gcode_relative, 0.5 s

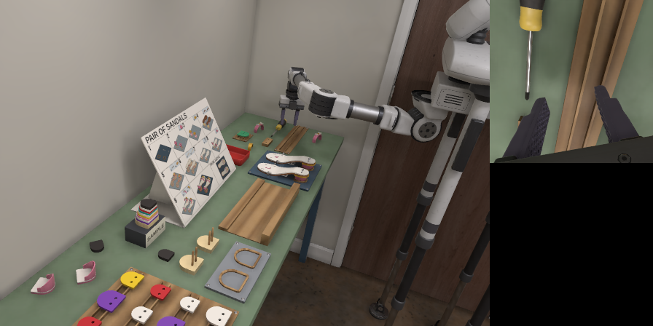R 772 -208 80, -1 1 -100, -92 -40 0, 49. Base. Camera 373 1486 761, 29 -83 -47, -92 -38 11

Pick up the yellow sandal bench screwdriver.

G91 G1 X44.8 Y-96.7 Z-4.1 A0.3 B-0.1 C-16.6 S49.1
